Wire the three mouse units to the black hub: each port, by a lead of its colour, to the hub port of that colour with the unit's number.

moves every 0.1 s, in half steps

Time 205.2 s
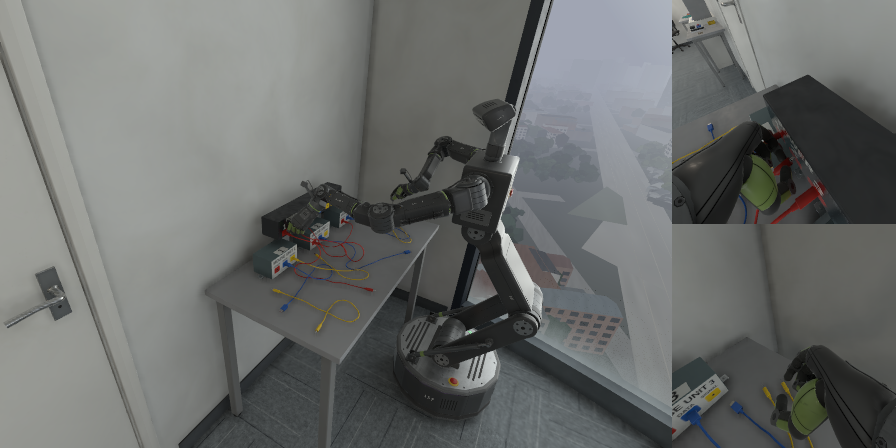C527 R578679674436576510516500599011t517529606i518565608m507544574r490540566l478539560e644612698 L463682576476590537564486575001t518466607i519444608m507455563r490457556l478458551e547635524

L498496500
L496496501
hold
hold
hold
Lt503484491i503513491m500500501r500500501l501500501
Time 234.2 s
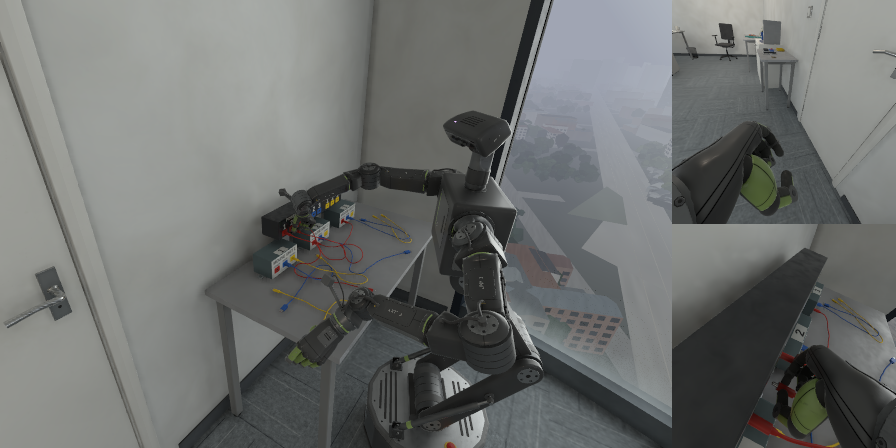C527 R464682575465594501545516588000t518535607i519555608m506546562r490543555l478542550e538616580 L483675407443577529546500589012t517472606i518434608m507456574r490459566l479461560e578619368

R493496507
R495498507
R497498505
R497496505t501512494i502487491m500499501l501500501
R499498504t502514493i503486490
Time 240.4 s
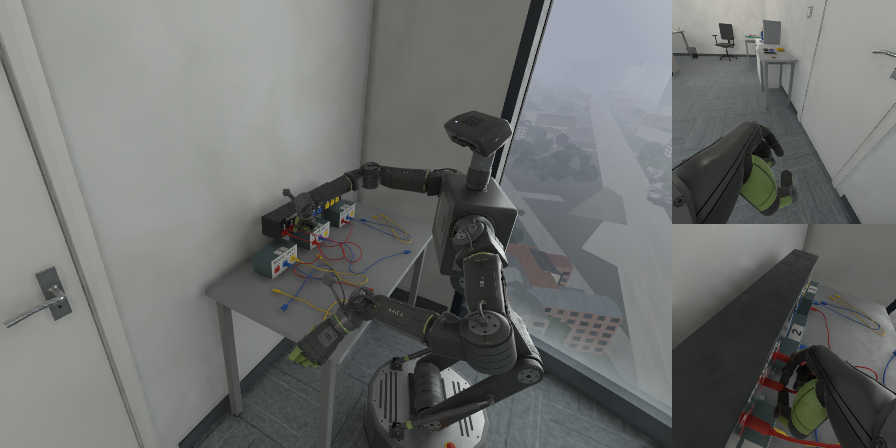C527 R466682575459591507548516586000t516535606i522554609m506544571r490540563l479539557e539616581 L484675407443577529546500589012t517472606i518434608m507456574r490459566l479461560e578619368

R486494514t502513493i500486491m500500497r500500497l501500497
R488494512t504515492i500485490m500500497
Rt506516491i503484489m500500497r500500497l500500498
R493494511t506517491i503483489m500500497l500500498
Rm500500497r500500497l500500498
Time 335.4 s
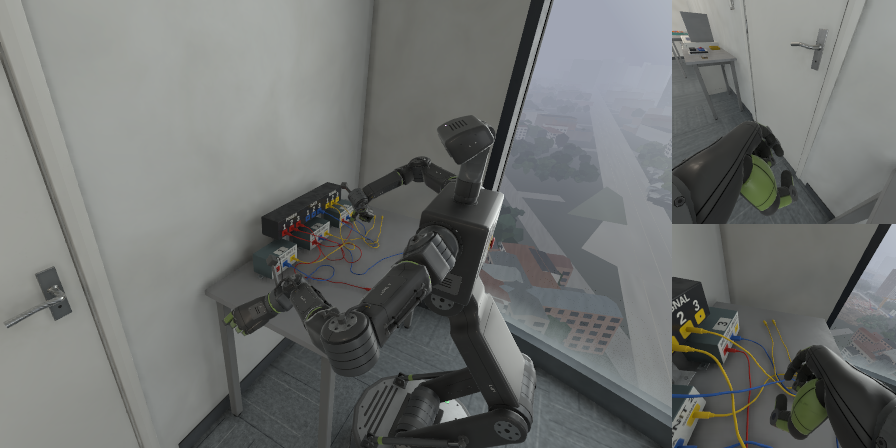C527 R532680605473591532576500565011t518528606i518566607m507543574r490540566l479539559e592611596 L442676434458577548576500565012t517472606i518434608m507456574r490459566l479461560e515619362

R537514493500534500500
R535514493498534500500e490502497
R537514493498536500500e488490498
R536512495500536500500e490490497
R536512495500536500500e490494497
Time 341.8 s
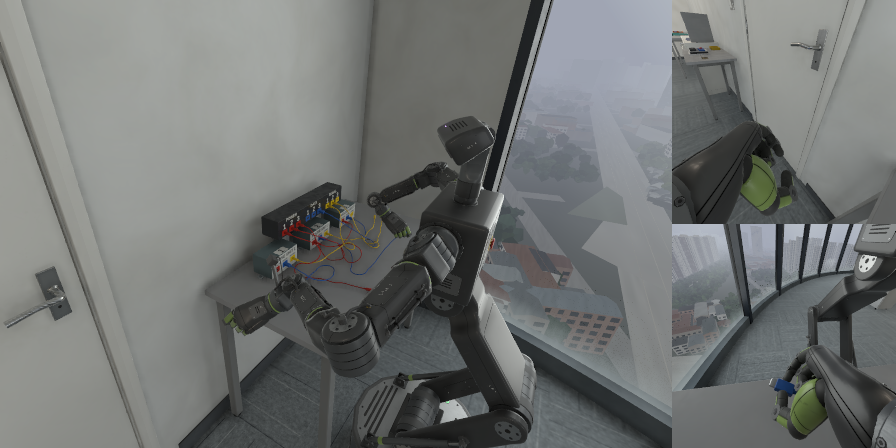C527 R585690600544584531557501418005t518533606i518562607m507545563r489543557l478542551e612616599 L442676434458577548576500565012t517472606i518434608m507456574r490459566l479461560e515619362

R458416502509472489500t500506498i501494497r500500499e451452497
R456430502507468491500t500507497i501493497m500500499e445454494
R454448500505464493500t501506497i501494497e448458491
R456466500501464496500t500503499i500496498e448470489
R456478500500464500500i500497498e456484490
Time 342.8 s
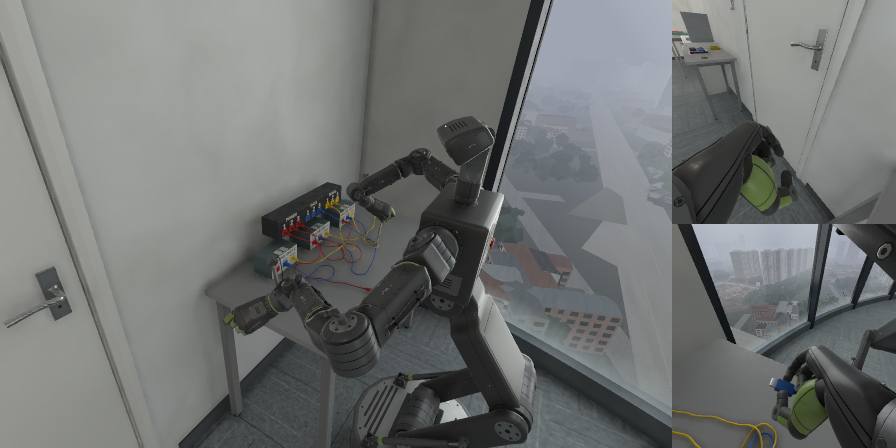C527 R559671601518581556595500470005t518533606i518562607m507545564r490543557l478542552e590603594 L442676434458577548576500565012t517472606i518434608m507456574r490459566l479461560e515619362

R458502500494464503500
R458502502496464503500
R458502502496464501500
R458504502494464501500
R456504502494464501500
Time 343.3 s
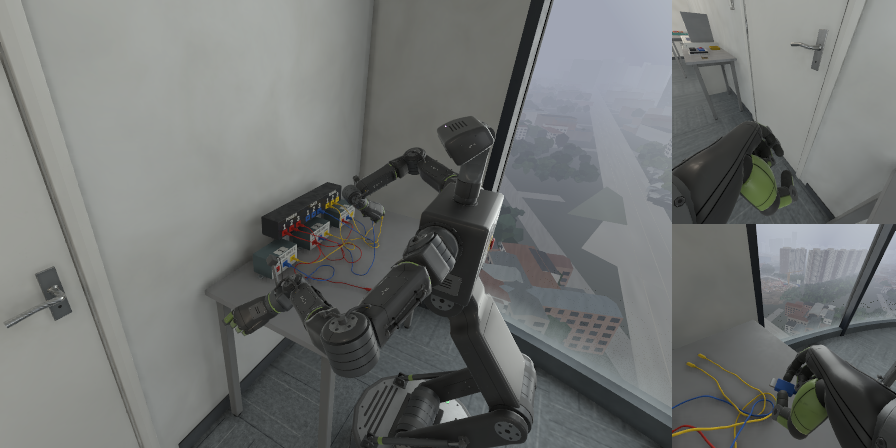C527 R546672601498584555600500504005t518533606i518562607m507545564r490543557l478542552e584602592 L442676434458577548576500565012t517472606i518434608m507456574r490459566l479461560e515619362

R458502502494464501500
R458502502494464499500
R458504504494464499500
R458502504496464499500
R456502504496464499500
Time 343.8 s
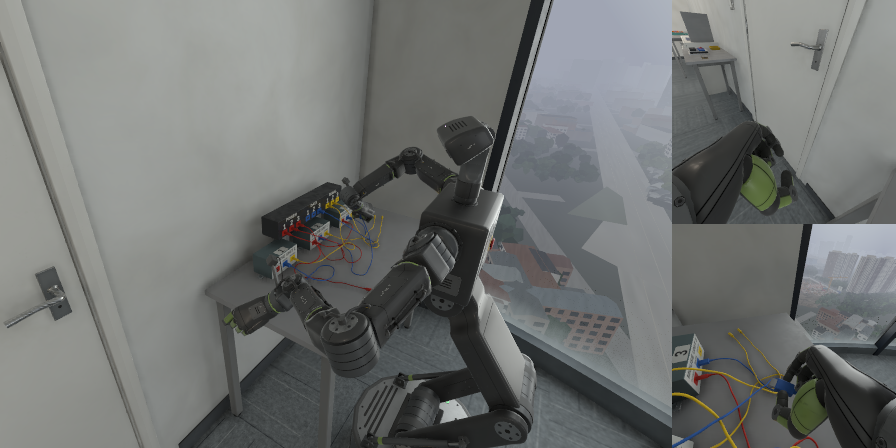C527 R533673600482587546593500537005t518533606i518562607m507545564r490543557l478542552e580601590 L442676434458577548576500565012t517472606i518434608m507456574r490459566l479461560e515619362

R456502504496464499500
R456502504496464499500
R456502504494464499500
R456502504494464499500
R456502504496464499500
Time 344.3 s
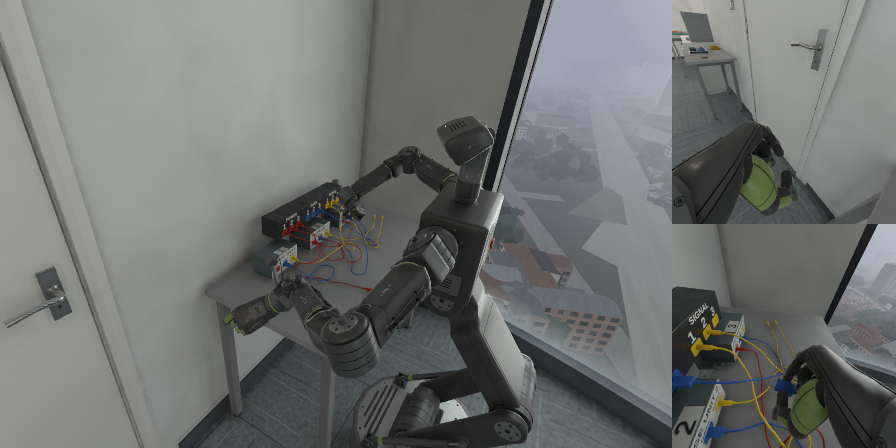C527 R519675600470589534575500566005t518533606i518562607m507545564r490543557l478542552e578600588 L442676434458577548576500565012t517472606i518434608m507456574r490459566l479461560e515619362

R454504506497464496500
R449506509497464496500
R444510516497468496500
R441514522498476498500t501503498i501496498
R443516528498486500500t501504498i501495498r500500499l501500499
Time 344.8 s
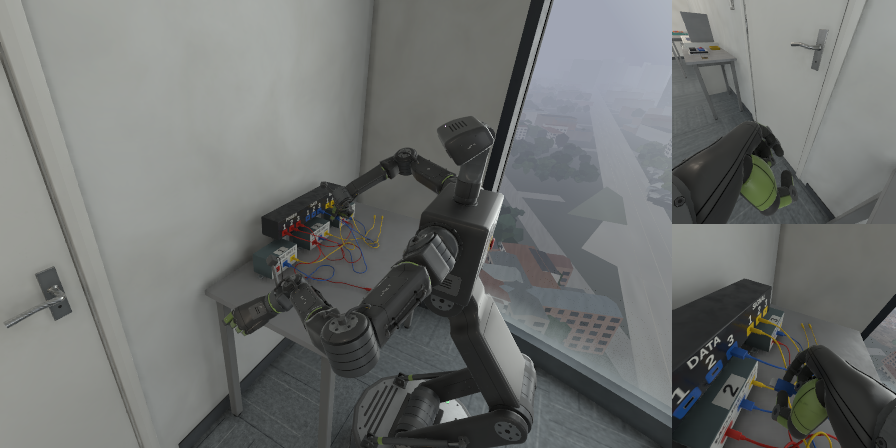C527 R503677603465591522551499586005t518533606i518562607m507545564r490543557l478542552e574602586 L442676434458577548576500565012t517472606i518434608m507456574r490459566l479461560e515619362

R452516529t501505498i501494497
R457514526500498502500t501506498m500500499
R465512523t500507497i501493496r500501499
R482506515
R497500505i501493497
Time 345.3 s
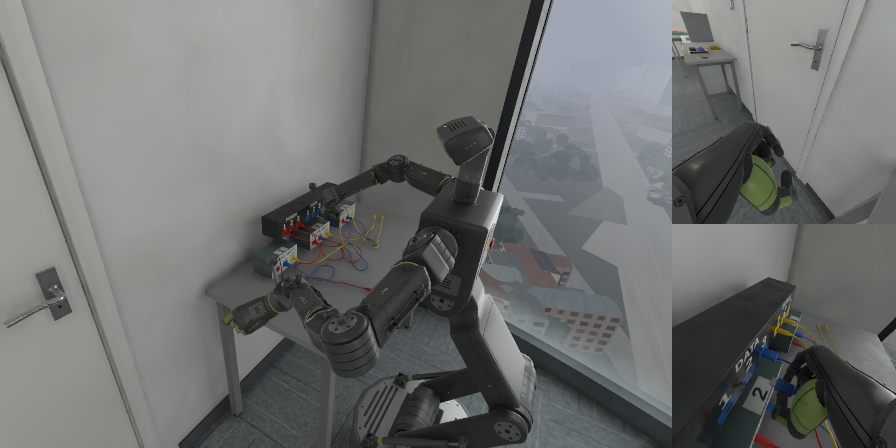C527 R492681609464591520549500587005t519533606i518561607m507545563r490543556l478542551e567607581 L442676434458577548576500565012t517472606i518434608m507456574r490459566l479461560e515619362

Rt500504499i501495499
R504498499500500500500t500503499i500496499
Rm500500501r500500501
R500498502l500500501
R497500505r500499501
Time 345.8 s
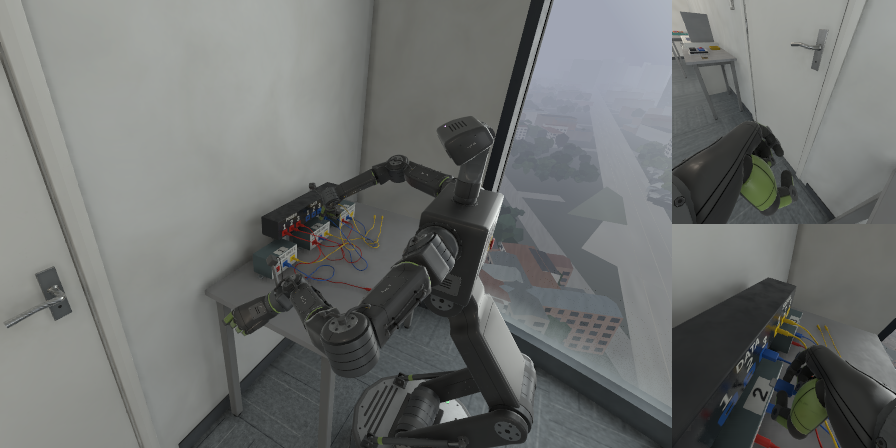C527 R492681609464591520549500587005t518533606i518561608m507545563r490543557l478542551e566608581 L442676434458577548576500565012t517472606i518434608m507456574r490459566l479461560e515619362

R493502505
R495502505
hold
hold
hold
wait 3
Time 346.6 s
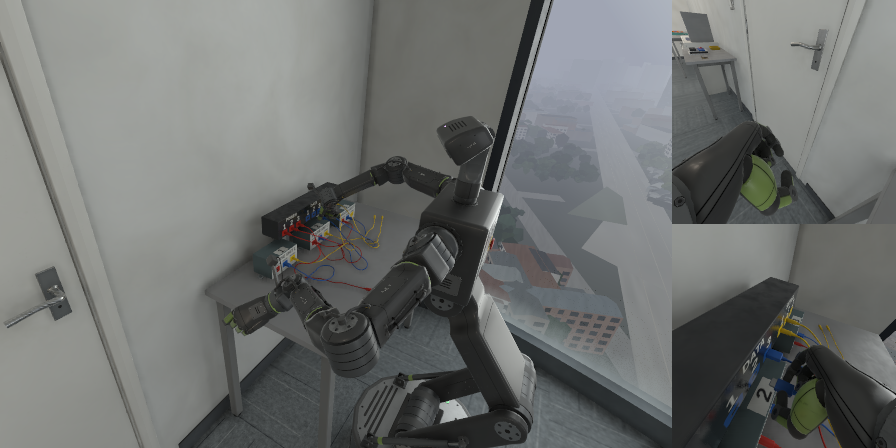C527 R490682610464591520549500587005t518533606i518561608m507545564r490542557l478542552e565609580 L442676434458577548576500565012t517472606i518434608m507456574r490459566l479461560e515619362

R499496504
R493496507
R487498510
R482498513
R483498510500498500500
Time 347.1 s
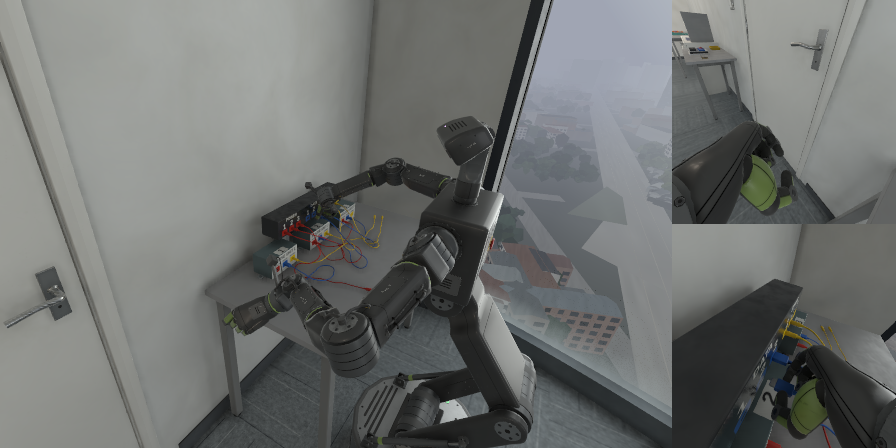C527 R487682612464591520549500587005t518533606i518561608m507545564r490542557l478542552e563610578 L442676434458577548576500565012t517472606i518434608m507456574r490459566l479461560e515619362

R487496508
R491496507
R495498509m500500501
R497498506
R499498506t501505498i501496497
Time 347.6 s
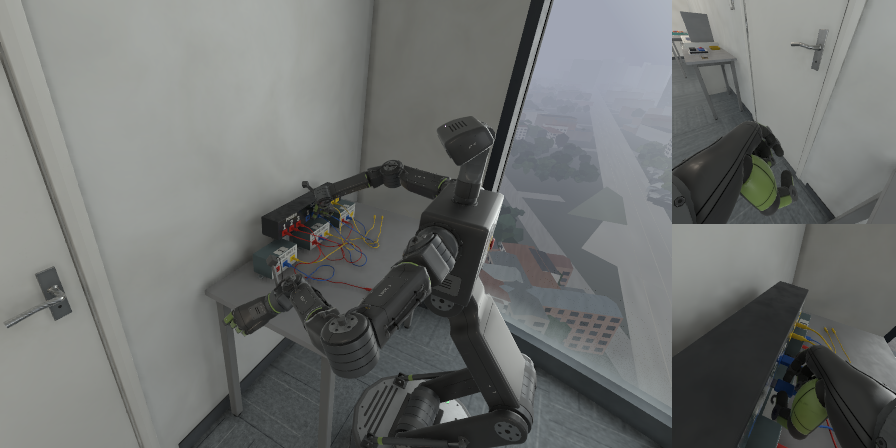C527 R484681613464591520548499587005t518533606i518561608m507545564r490542557l478542552e561612576 L442676434458577548576500565012t517472606i518434608m507456574r490459566l479461560e515619362

Ri501495497m500500499r500501499
Rt501507498i501494497l500500499
Rt501507497
Rt501508497i501493496m500500499
Rt502511495i502490494
Rt503519490i504483489m500500501r500499501l501500501
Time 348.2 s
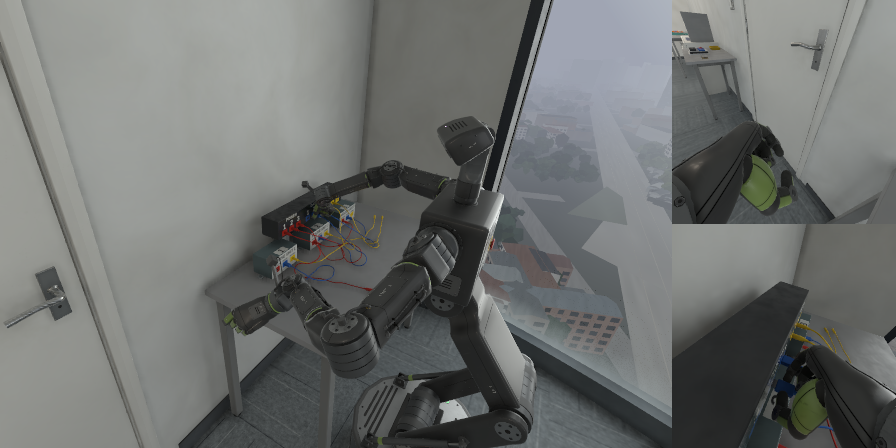C527 R484681613464591520548499587005t518533606i518561607m507545563r490543556l478542551e560612576 L442676434458577548576500565012t517472606i518434608m507456574r490459566l479461560e515619362

Rt504525485i505479485m500500501
R501498504498502500500r499500500l501500500
R499498504498504500500t504526484i505478484m500500499
R495498507500506502500r500501499l500500499
R493496509
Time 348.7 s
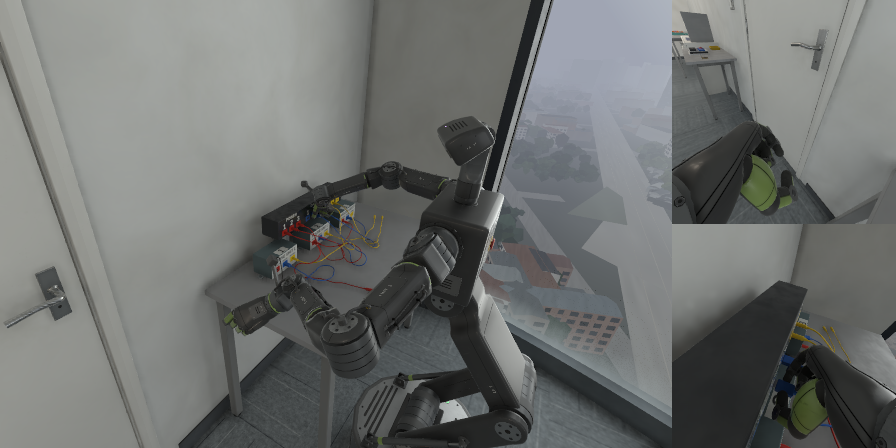C527 R483681613465591521551500586005t518533606i518561607m507545563r490543557l478542551e559613575 L442675434458577548576500565012t517472606i518434608m507456574r490459566l479461560e515619362

R493496509500502500500
R493496509500502500500
hold
hold
hold
R501498504t502514493i502487493
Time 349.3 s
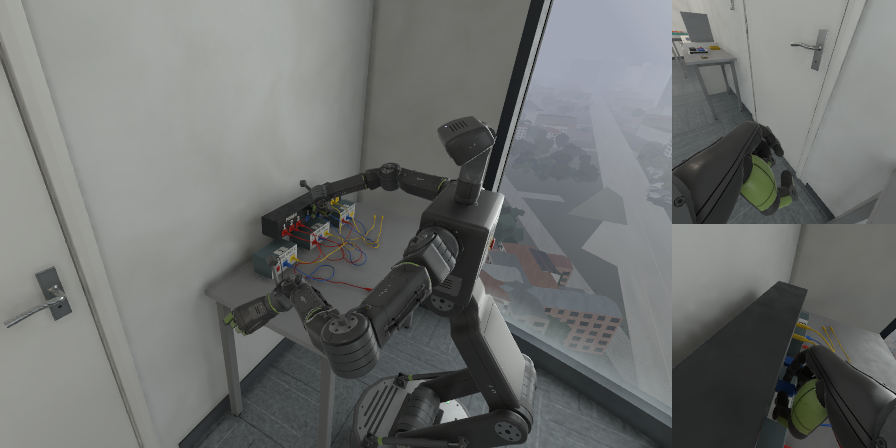C527 R483681614465591521552500585005t517533606i518561607m507545563r490543556l478542551e558614573 L442676434458577548576500565012t517472606i518434608m507456574r490459566l479461560e515619362

R502500502t500499500i500499500
Rt500498500i500502500
R504500501t500495500i500504500
R508500499t500495501i500505500
R516500496500498500500t500496500
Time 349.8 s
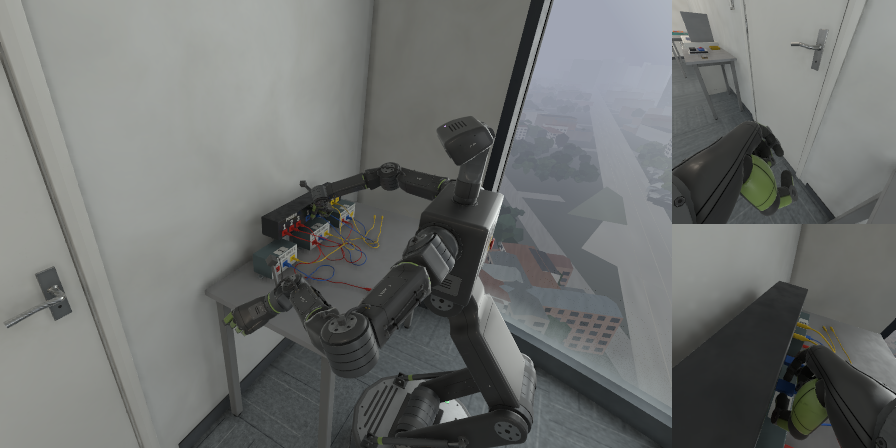C527 R482681614465591521552500586010t517529606i518563607m507545563r490543556l478542551e558613574 L442676434458577548576500565012t517472606i518434608m507456574r490459566l479461560e515619362

R523502493500496500500i499505501
R529504492
R527504492498498500500i499504501
R520504495498498500500i499505501
R510500497i500502500m500499502r500499502l500499501
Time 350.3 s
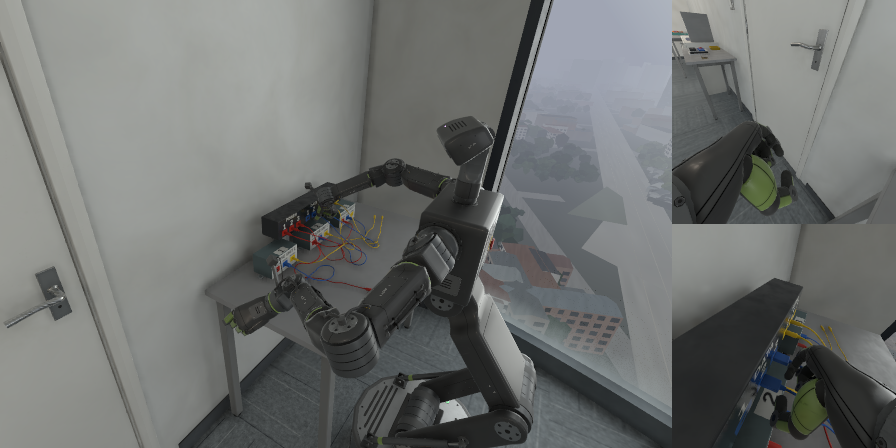C527 R488682612464591520549500587014t517527606i517568608m507545563r490543556l478542551e563610579 L442675434458577548576500565012t517472606i518434608m507456574r490459566l479461560e515619362

Ri500499500m500499505r500498503l500499504
Rm500499505r500498503
Rm500500506r500498503
Rm500500505r500498503l500500503
Rm500500505r500498503l500500502
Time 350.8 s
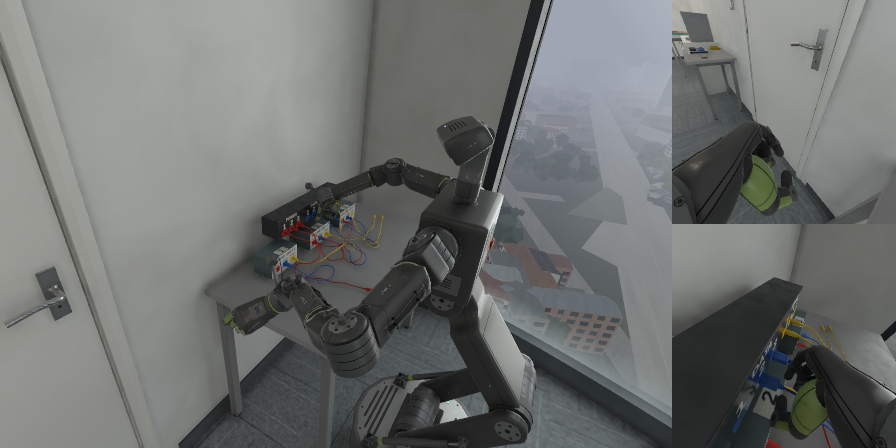C527 R488682611464591520549500587013t517527606i517567608m507544570r490540561l478540555e563610579 L442676434458577548576500565012t517472606i518434608m507456574r490459566l479461560e515619362

Rr500500502
Rm500500502r500500502l500500502
Rr500500502
Rr500500502
Ri500499500m500500501r500501502l501499502
R508496497t500503499i500497499m499500500r500501501l501499501e500494500
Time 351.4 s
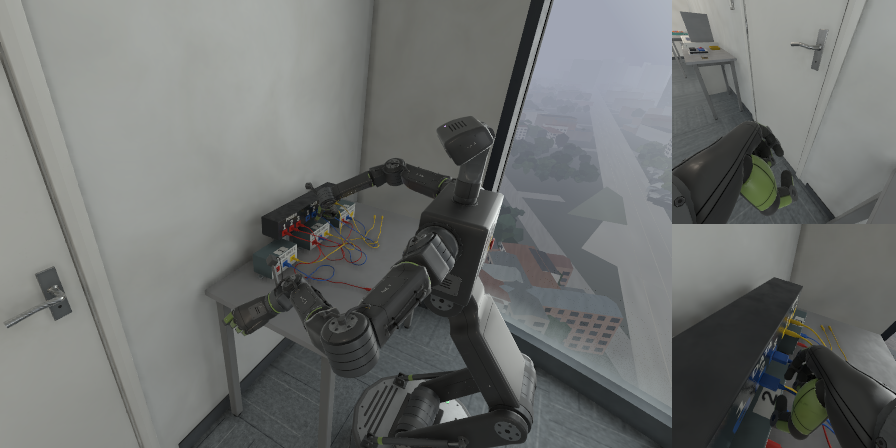C527 R488682611464591520549500587013t517527606i517567608m507544574r490540565l478540559e563610579 L442676434458577548576500565012t517472606i518434608m507456574r490459566l479461560e515619362

R515494494t500501500i500499500m500500501r500501501l501499501e503488504
R528488486t500504499i500497499m500500499l501500500
R541480476t500500501i500500501m500500501r500500501
R549470459500494500500
R544468441500488500500m500500501
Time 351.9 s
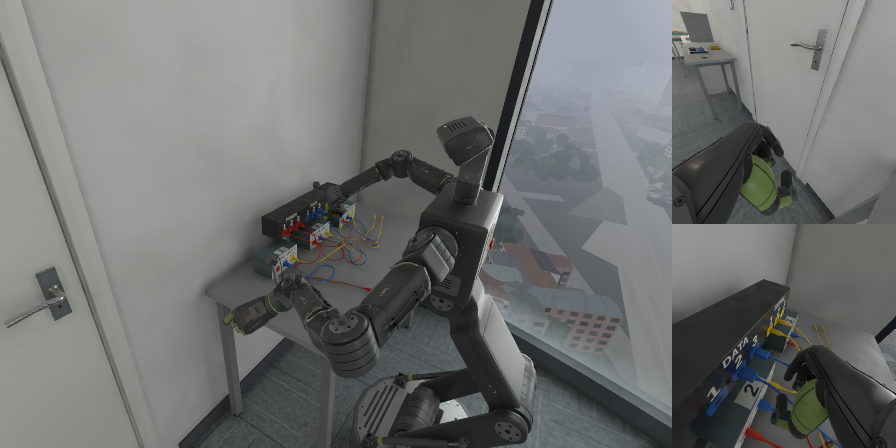C527 R498677604463591519547500589010t517529607i518565608m506543574r490540566l479540559e570603584 L442675434458577548576500565012t517472606i518434608m507456574r490459566l479461560e515619362

R522478428500478500500t500499500i500501500
R495492422500468498500
R479500422500464498500
R475502425498466500500
R475502425498466500500
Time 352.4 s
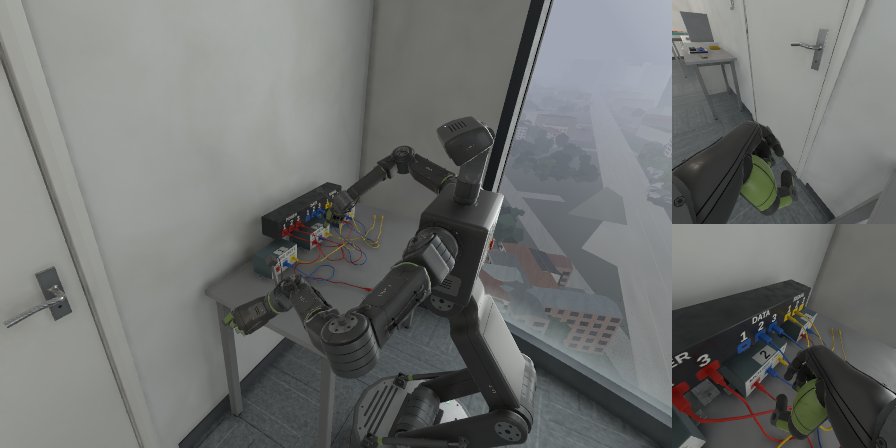C527 R495676582460591508519500598011t517529606i518566608m506543575r490540566l479540559e571599584 L442676434458577548576500565012t517472606i518434608m507456574r490459566l479461560e515619362

R477502424500464500500
R478504426500464500500
R475504425500464500500e477496483
R475502425498466500500e477492481
R476502427498466500500
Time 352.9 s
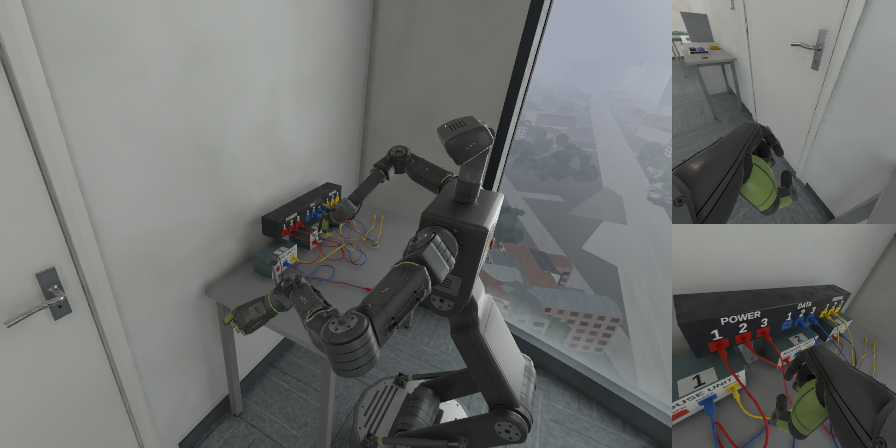C527 R489678561460592494486500599011t517529606i518566608m506543575r490540566l479540559e566598579 L442676434458577548576500565012t517472606i518434608m507456574r490459566l479461560e515619362

R476504427500464500500
R475502425500464502500
R475502425500466502500
R476502427498466500500
R476502427498464500500
